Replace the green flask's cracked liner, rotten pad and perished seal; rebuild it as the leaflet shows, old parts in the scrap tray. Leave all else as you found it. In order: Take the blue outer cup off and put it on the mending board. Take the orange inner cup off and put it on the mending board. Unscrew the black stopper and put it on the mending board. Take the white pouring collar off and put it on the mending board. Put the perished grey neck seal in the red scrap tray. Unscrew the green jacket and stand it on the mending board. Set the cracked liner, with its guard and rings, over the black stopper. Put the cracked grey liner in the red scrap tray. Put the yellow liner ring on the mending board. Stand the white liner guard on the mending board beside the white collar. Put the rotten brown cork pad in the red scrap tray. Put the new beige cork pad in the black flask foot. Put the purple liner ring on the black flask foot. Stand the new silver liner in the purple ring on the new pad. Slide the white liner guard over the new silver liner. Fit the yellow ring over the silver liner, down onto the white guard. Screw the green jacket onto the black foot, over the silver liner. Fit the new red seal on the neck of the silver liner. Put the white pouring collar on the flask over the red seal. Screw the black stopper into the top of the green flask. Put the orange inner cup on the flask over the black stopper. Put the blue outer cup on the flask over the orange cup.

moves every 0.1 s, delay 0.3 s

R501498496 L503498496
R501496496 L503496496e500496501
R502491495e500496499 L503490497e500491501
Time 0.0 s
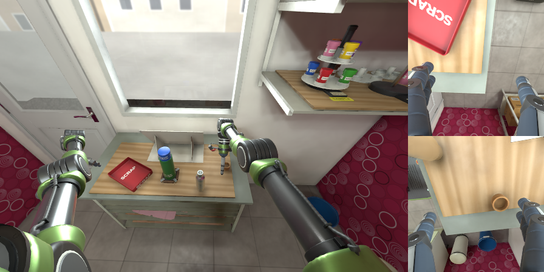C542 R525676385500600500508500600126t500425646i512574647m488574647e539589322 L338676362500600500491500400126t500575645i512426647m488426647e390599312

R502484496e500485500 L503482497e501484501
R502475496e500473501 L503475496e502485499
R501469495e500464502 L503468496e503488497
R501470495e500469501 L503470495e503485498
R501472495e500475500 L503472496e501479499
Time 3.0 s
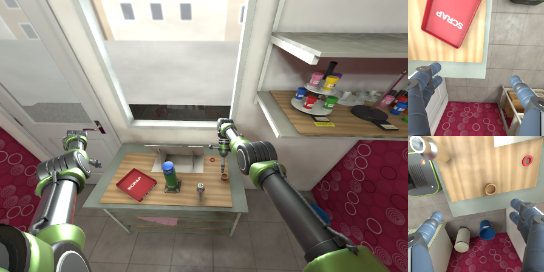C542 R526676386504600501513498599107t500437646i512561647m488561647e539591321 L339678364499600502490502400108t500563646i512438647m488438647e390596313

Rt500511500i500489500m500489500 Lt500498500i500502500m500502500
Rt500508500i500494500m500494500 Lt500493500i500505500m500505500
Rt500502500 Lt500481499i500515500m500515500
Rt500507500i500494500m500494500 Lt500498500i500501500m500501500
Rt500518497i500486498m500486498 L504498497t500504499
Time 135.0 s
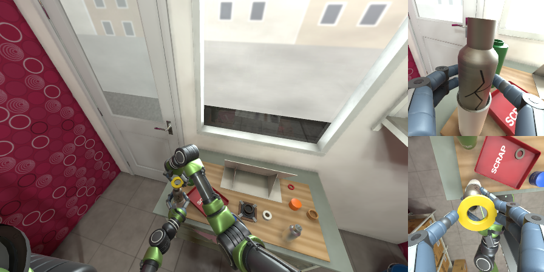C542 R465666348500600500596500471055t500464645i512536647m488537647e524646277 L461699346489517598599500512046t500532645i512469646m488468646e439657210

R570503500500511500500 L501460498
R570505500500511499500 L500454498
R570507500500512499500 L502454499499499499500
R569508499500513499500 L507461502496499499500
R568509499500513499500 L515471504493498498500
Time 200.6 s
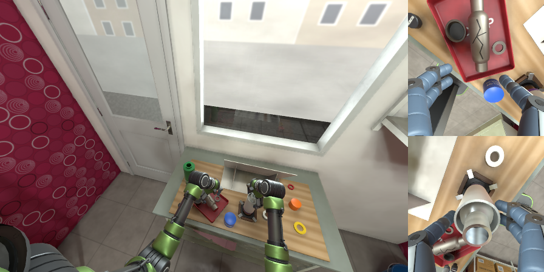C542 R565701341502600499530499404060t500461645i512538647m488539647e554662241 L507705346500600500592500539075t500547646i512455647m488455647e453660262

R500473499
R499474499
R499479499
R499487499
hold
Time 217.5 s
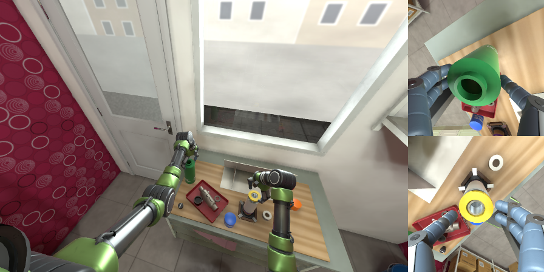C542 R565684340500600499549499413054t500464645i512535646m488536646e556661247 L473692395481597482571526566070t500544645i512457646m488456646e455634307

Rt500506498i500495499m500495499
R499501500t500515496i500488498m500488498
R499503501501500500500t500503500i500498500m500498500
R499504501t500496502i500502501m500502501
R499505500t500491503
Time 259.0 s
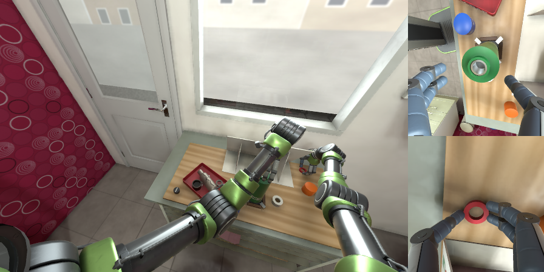C542 R652690382500600499503499400034t500473645i512524647m488524647e602614297 L567634340490597478540524588093t500556646i512445647m488446647e505618290

R498492497
R498485497
R498478498
R498479498
R498483498
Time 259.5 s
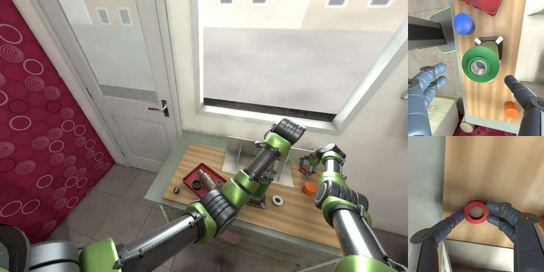C542 R652690382500600499503499400034t500474645i512524646m488525646e601615297 L567634340490597478540524588093t500556646i512445647m488446647e505618290

R498489498
hold
hold
hold
hold
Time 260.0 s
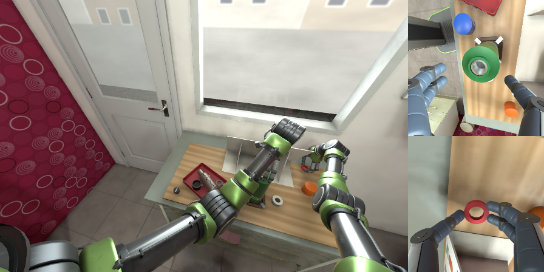C542 R652683381500600499503499400034t500474645i512524646m488525646e600618295 L567634340490597478540524588093t500556646i512445647m488446647e505618290

hold
hold
R498498498
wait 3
R498497499 L498498499
R498494499e501491502 L498495499e501494501
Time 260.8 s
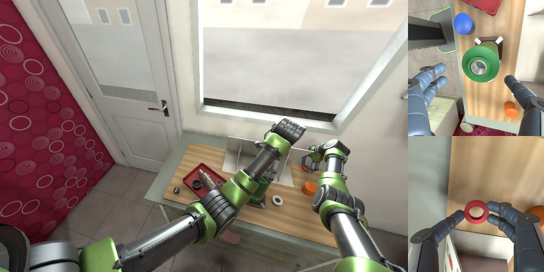C542 R652683381500600499503499400034t500474645i512524646m488525646e600618295 L567634340490597478540524588093t500556646i512445647m488446647e505618290

R498488499e501486502 L499489499e501488501
R498482498e502479502 L499483499e501481501
R498476498e502473502 L499477498e501476501
R499471498e502470502 L498472498e501472501
R499466498e501470502 L498467498e502469502
R499467498e501470502 L499467499e502469502
R498469498t500507499i500493498m500494499e501470502 L499470499e502470502
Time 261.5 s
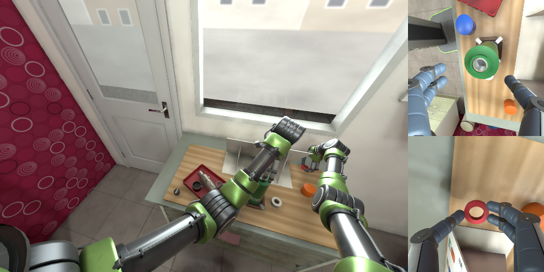C542 R652683381500600499503499400034t500474645i512524646m488525646e600618295 L567634340490597478540524588093t500556646i512445647m488446647e505618290

R498472498e501469502 L499473499e501471501
R498470498e501469502 L499471499e501470501
R498470499e501468502 L499471499e501470502
R498471499e502468503 L498472499e501471501
R498472498e502469503 L498473499e501472501
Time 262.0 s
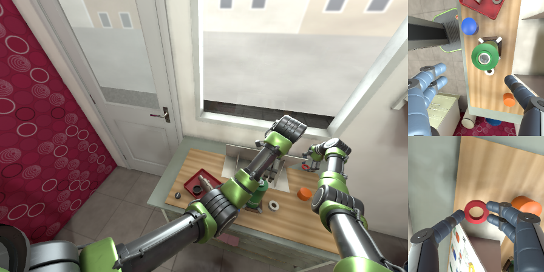C542 R652681381500600499503499400034t500473645i512524646m488524646e600618295 L567633340490597478540524588093t500556646i512445647m488446647e505617290

R498473498e502469502 L498474499e500472501
R499472498e502469502 L499473499e501471501
R499473498e502469502 L499474499e501472501
R499472498e502469502 L499473499e501472501
R498472498e502469502 L498473498e501472501
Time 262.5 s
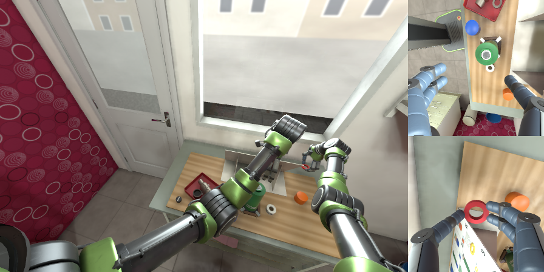C542 R652681381500600499503499400034t500473646i512524646m488524646e600619295 L566633340490597478540524588093t500556646i512445647m488446647e505617290

R498472498e501468503 L498472498e501471501
R498472498e501468503 L498472498e501471501
R498471499e502468503 L498472499e501470501
R498472499e502469503 L499473499e501471502
R498472499e502470503 L499473499e501472502
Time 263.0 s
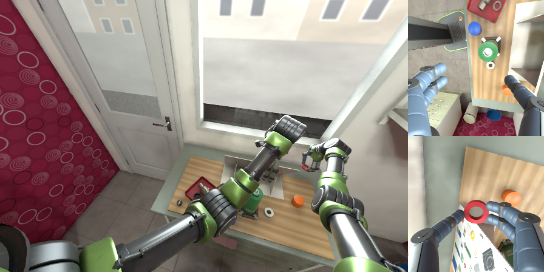C542 R652681381500600499503499400034t500473646i512524646m488524646e600619295 L566633340490597478540524588093t500556646i512445647m488446647e505617290

R498474498e502471502 L499474499e501473501
R498474498e502470502 L498475499e500473501
R498477498e502469503 L498478499e500474500
R498481498e502470503 L498482498e499477500
R498487498e502478503 L498488498
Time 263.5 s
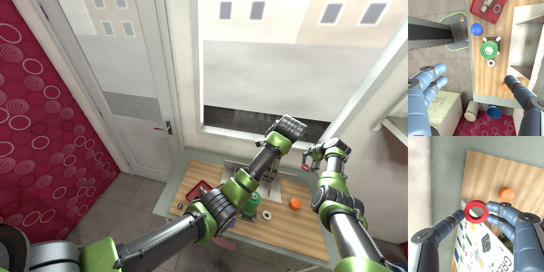C542 R652681381500600499503499400034t500473646i512524646m488524646e600618295 L567633340490597478540524588093t500556646i512445647m488446647e505617290

hold
hold
hold
R495491497500499500500 L496493500500499500500
R489485494500498500500 L492488502501498500500
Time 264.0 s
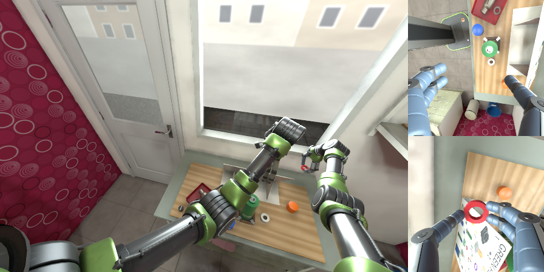C542 R652683381500600499503499400034t500473646i512524646m488524646e600618295 L566635340490597478540524588093t500556646i512445647m488446647e505618290

R475480487500497500500 L481485506502496499500
R461479481500496499500 L469488511503494499500
R448482474500494500500 L455495517504491498500
R440486471500492500500 L446503522505488498500
R436490469500491500500 L440509524507485498500
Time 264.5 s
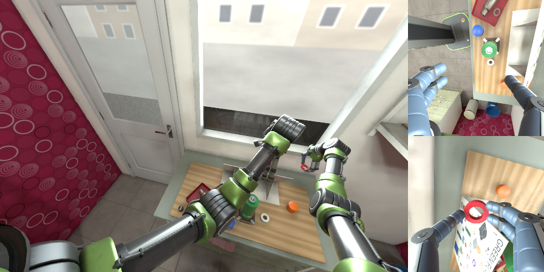C542 R649679380500600499505499400034t500473646i512524646m488524646e597623293 L564632341490597478538524589093t500556646i512445647m488446647e504618290

R435493469499490500500 L439514525508484498500
R435496469499490500500 L440517524508483499500
R436497469499489501500 L441519524508482499500
R435499468499489501500 L442522523508483500500
R435500469500488501500 L443524523508484500500
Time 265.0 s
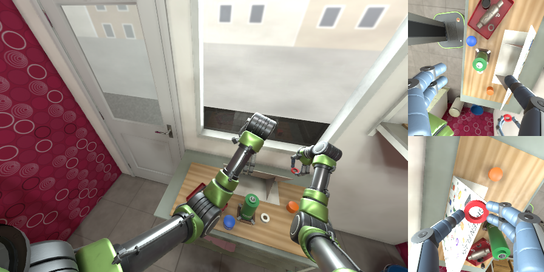C542 R626674369501600500516499401034t500473646i512524646m488524646e583642281 L543633351497599485522515596093t500556646i512445647m488446647e493628293

R435502469500489501500 L449528520507487501500
R435504469500489500500 L457530517505489501500
R436508469499489500500 L470528511504492501500
R438513470499490500500 L482522506
R441520471499491501500 L492513502502498500500
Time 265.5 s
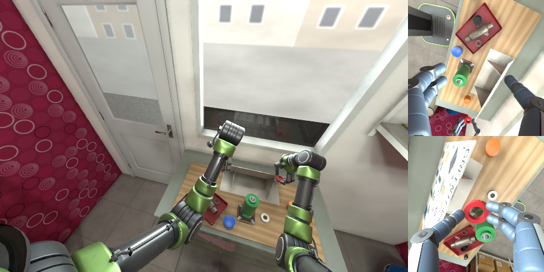C542 R598674356501600500531500405034t500473646i512524646m488524646e569653268 L520643362500600496498504600093t500556646i512445647m488446647e479639291

R446527474500492501500
R457533479500493501500
R470536485500495501500
R483532491500497500500
R491525496500498500500
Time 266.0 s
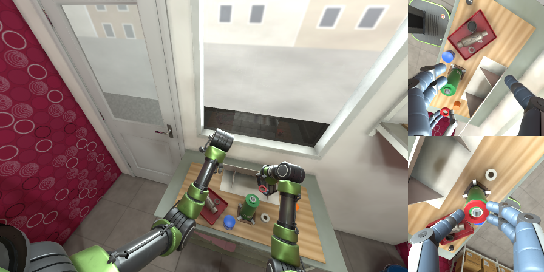C542 R573681344501600499545499411034t500473646i512524646m488524646e558660253 L512652365500600500491500600093t500556646i512445647m488446647e474644288

R497515498
hold
hold
L499499498
hold
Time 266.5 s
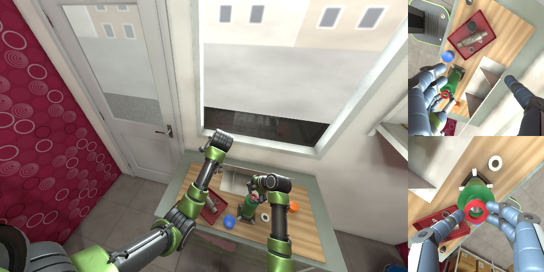C542 R565693341501600499549499413034t500473646i512524646m488524646e555662245 L512652366500600500491500600093t500556646i512445647m488446647e474644288

R499499499
hold
hold
R499500500
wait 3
R500502498
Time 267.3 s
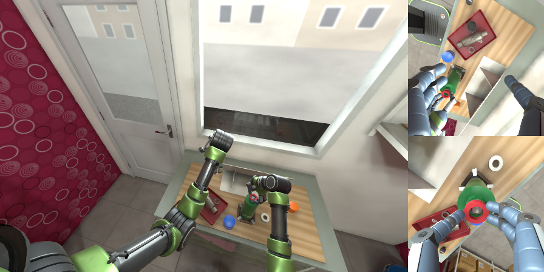C542 R565694341501600499549499413034t500473646i512524646m488524646e555662244 L512652365500600500491500600093t500556646i512445647m488446647e474644288

R501505498
R500507498
R500507499
R499505499
hold
hold
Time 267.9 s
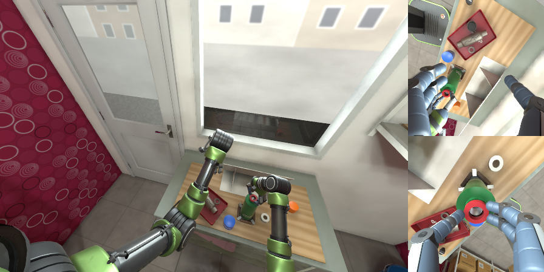C542 R565696341501600499549499413034t500473646i512524646m488524646e555662244 L512652365500600500491500600093t500556646i512445647m488446647e474644288

hold
Rt500504499i500497499m500497499
Rt500501500i500499500m500499500
Rt500498500i500502500m500502500
R499498499t500497500i500503500m500503500
R499493499t500496500i500504500m500504500
R499487499t500493500i500507500m500508500
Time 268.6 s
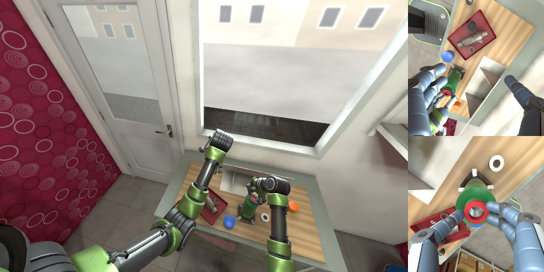C542 R565697341501600499549499413035t500473646i512524646m488525646e555662244 L512652365500600500491500600093t500556646i512445647m488446647e474644288

R499483499i500507500
R499483499
R499488499
hold
hold
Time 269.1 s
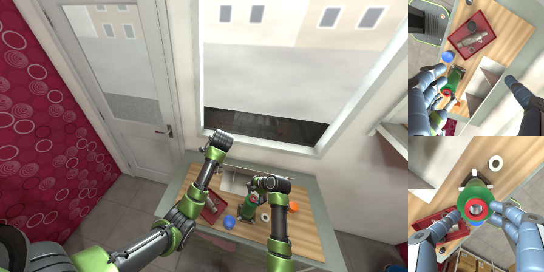C542 R565694341501600499549499413048t500466646i512531646m488532646e555662244 L512652365500600500491500600093t500556646i512445647m488446647e474644288

hold
hold
R501494498t500495500i500506501m500506501
R505489498500501501500
R514487496500503501500i500505500m500505500
R524490493500505500500
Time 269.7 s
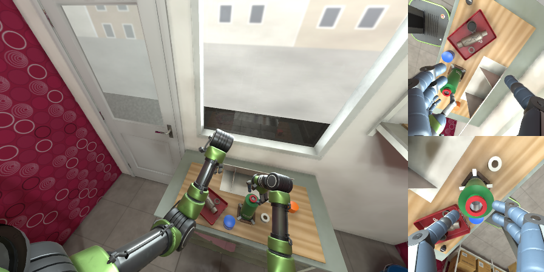C542 R565691341501600499549499413052t500465646i512534646m488534646e555662245 L512652365500600500491500600093t500556646i512445647m488446647e474644288

R536498489500507500500
R545506487500508500500
R546518487500510500500
R542528488500511499500
R533541490500513499500
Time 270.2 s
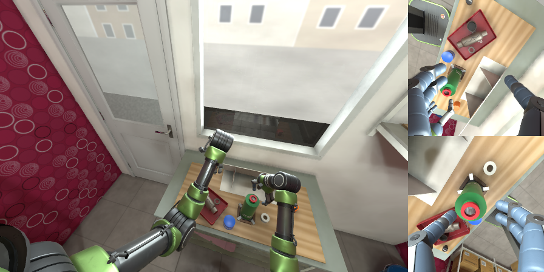C542 R573688339500600499545499411062t500460646i512539646m488539647e557661246 L512652365500600500491500600093t500556646i512445647m488446647e474644288

R525550492500514499500
R516558494501514499500
R510561496501514499500
R505562497501514499500
R501562498501513500500
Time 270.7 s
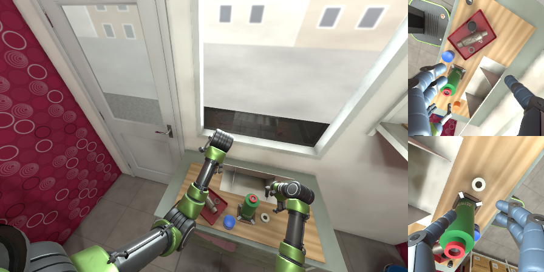C542 R589701335500600499529499404062t500460646i512539646m488539647e557662242 L512652365500600500491500600093t500556646i512445647m488446647e473644288

R499558498501511500500
R499551499501509499500
R499538499500506499500
R499526499
R499514499
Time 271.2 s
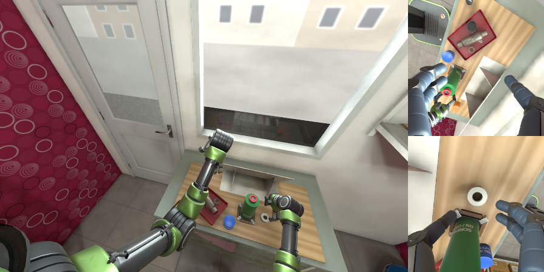C542 R592727334499600500510500400062t500460646i512539646m488539647e556662239 L512652366500600500491500600093t500556646i512445647m488446647e474644288

R499506499501501500500
R499501499
hold
hold
hold
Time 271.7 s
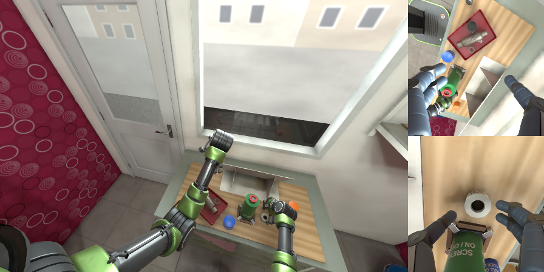C542 R592739334500600500504500400062t500460646i512539646m488539647e556662240 L512652365500600500491500600093t500556646i512445647m488446647e473644288

R500504498
R500509498
R500515498
R500518499
R499518499
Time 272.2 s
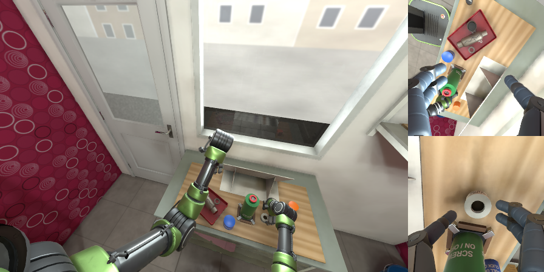C542 R592740333500600500504500400062t500460646i512539646m488539647e556662240 L512652366500600500491500600093t500556646i512445647m488446647e474644288

R499514499
hold
hold
R499500499
hold
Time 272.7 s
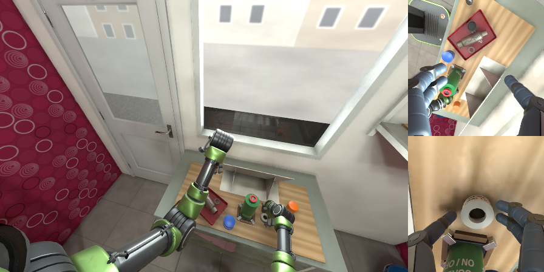C542 R593747333500600500504500400062t500460646i512539646m488539647e557662242 L512652366500600500491500600093t500556646i512445647m488446647e473644288

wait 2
Rt500505500i500495500m500495500
hold
Rt500505500i500495500m500495500
Rt500505500i500495500m500495500
Rt500505500i500495500m500495500
Rt500505500i500495500m500495500
R499496499t500505500i500495500m500495500
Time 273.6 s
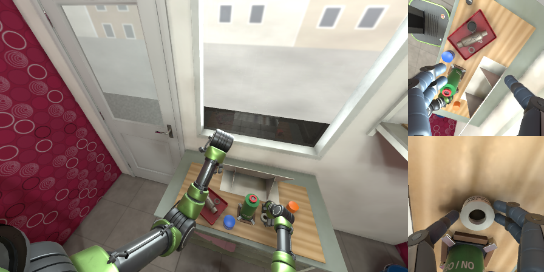C542 R593748333500600500504500400054t500464646i512535646m488535647e557662242 L512652365500600500491500600093t500556646i512445647m488446647e473644288

R499492499t500501500i500495500m500495500
R499486500t500507498i500496499m500495499
R499483500t500520493i500486496m500486496
R499482499t500533487i500477493m500477493
R500484499t500534485i500474491m500474491
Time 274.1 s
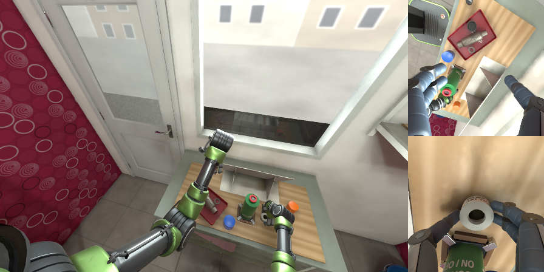C542 R593747333500600500504500400045t500469646i512530647m488530647e557662242 L512652365500600500491500600093t500556646i512445647m488446647e473644288

R499489499i500473491m500473491
R499494499t500532487
Rt500531487
hold
hold
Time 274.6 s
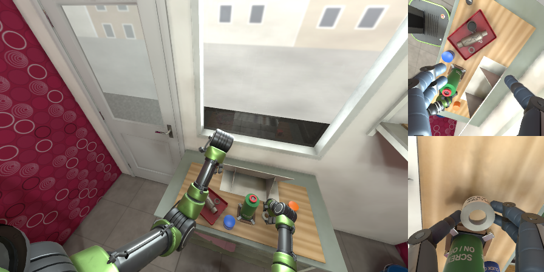C542 R593740333500600500504500400040t500472644i512530646m488530646e556662240 L512652366500600500491500600093t500556646i512445647m488446647e474644288

R499492499500499500500 L497496498500499500500t500492500i500507500m500507500
R499483499500498500500 L493495497t500489500i500511500m500511500
R499468499500496500500 L486503494t500489500i500511500m500511500
R499455499500494500500 L478515492500498500500t500489500i500511500m500511500
R499443500500491500500 L470531489499496500500t500489500i500511500m500511500
R498436500500489500500 L464541487499495500500t500488500i500512500m500512500
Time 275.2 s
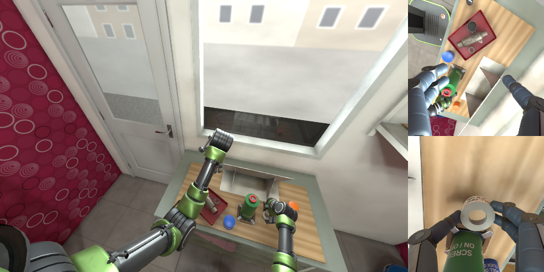C542 R593738333500600500505500400040t500472644i512530646m488530646e556662240 L512651365500600500490500599082t500550646i512450647m488451647e473644288

R496433500500487500500 L461550486499494500500t500497499i500502499m500502499
R492433501500486500500 L461554486499493499500t500486497i500511498m500511498
R485435503499485500500 L462556486499492499500t500498500i500501500m500501500
R477439505499485500500 L462557486499492500500t500487498i500511499m500511499
R467447508499486500500 L463557486499492500500t500502501i500501501m500500501
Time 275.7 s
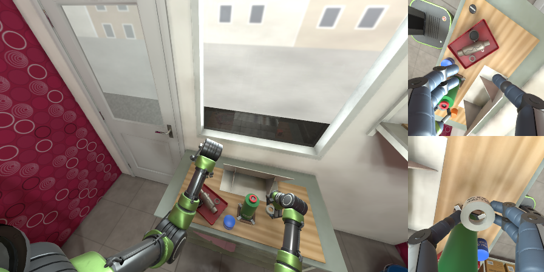C542 R592715334500600500518501402040t500472644i512530646m488530646e556662239 L500664361500600499485501599052t500535646i512465647m488466647e465651280

R459457510500487500500 L463558487499492500500
R452470512500488500500 L463558487499492500500
R450481512500490501500 L463558487499492500500
R456494510500492501500 L465558486500492500500
R467504507500495501500 L466558487500492500500t500501500
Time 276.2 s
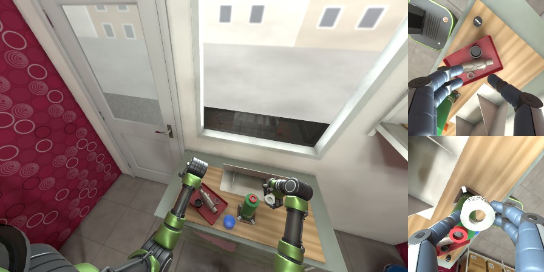C542 R582691336500600500538500408040t500472644i512530646m488530646e557662244 L484689356501600497473503596040t500529645i512471646m488471646e454659266

R481512504500497500500 L467559487500492500500
R491514501 L468559488499493499500
R497510500 L471558489499494500500
L476553491500495500500
R500501499 L483542493
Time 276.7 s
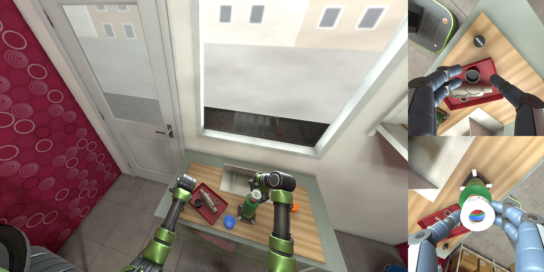C542 R566688341500600500548500412040t500472644i512530646m488530646e556661246 L469714351501600496462504592044t500531645i512470647m488470647e447661255

L490530495501498500500
L496516497
L498507498500499500500
hold
L500499500
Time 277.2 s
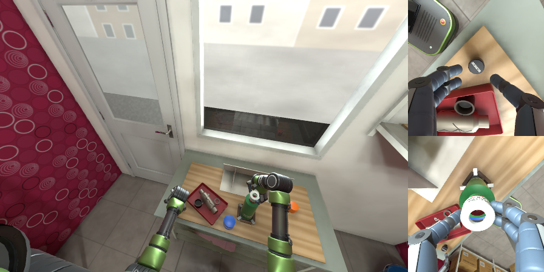C542 R565691341500600500549500413040t500472644i512530646m488530646e556662245 L460735348502600495456505590044t500531645i512470647m488470647e445662252

Rt500531488m500472490
hold
hold
hold
hold
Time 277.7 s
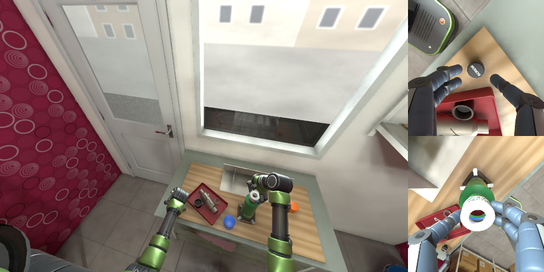C542 R565691341500600500549500413040t500472644i512530646m488530646e555662245 L460737348502600495455505589044t500531645i512470647m488470647e445662253

L501500499
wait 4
R500501499 L499501499
R500502499 L498504499
R500503499 L498506499
R500503499 L498506499
L499506499
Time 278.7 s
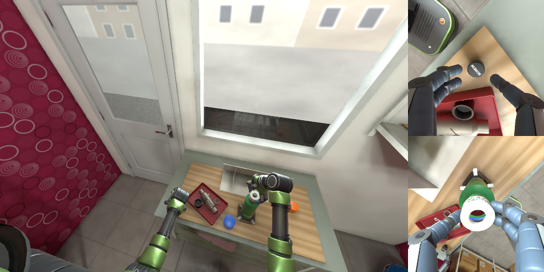C542 R565691341500600500549500413040t500472644i512530646m488530646e555662245 L460737348502600495455505589044t500531645i512470647m488470647e445662253

R500502499 L499507499
R499502499 L500507499
L500507499
R499501499 L500506499
R500501499 L500507499
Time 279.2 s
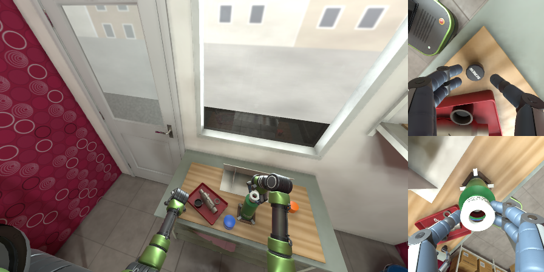C542 R565692341500600500549500413040t500472644i512530646m488530646e555662245 L459740348502600495455505589044t500531645i512470647m488470647e446662254

R500502498t500530489i500472490 L500506499
R500503498 L500507499
R500504499 L499506499
R500504499 L499504499
R500505499
